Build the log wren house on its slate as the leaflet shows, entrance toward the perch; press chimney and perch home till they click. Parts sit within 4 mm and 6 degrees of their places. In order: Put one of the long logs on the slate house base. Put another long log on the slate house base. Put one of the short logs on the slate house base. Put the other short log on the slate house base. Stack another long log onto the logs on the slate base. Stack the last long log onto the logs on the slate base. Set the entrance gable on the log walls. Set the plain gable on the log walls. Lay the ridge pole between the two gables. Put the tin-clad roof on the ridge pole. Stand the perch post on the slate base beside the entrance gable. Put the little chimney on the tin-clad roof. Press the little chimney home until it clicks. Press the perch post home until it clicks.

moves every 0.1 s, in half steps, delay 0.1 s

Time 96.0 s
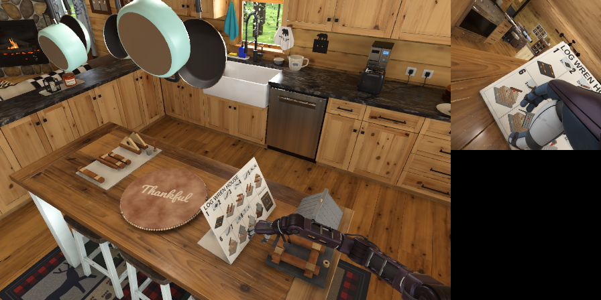C535 R526749442476595520406472519041t513513605i520566605m505566606r491534555l482532550e616732415

R435482492517488492500
R444478498516488494500e465470499
R453478502516490494500e476468504
R461476504515492496500e484470506
R469480505513494495500e488476506
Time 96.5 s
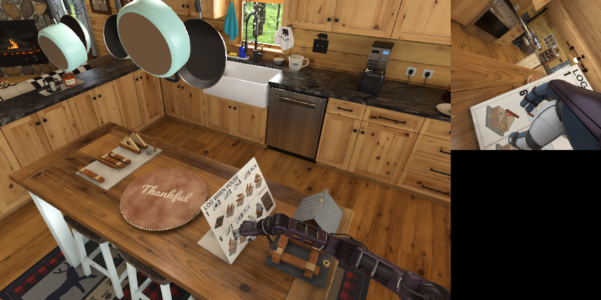C535 R513743440479593531403476505041t513513605i520566605m505566606r491534555l482532550e603726412

R475484506510496498500e497480507
R481490507507498499500e505486509
R488496507
hold
hold
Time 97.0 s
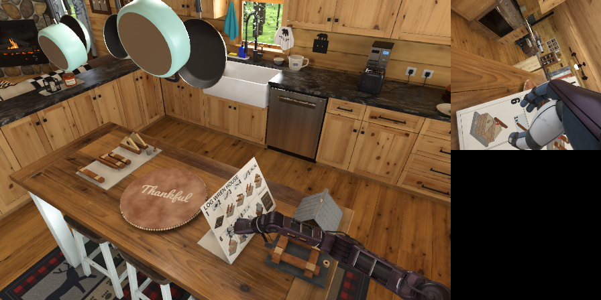C535 R509739440480591537403478501041t513513605i520566605m505566606r491534555l482532550e600723412

hold
B499499500
B496496501
B492492503
B487488506
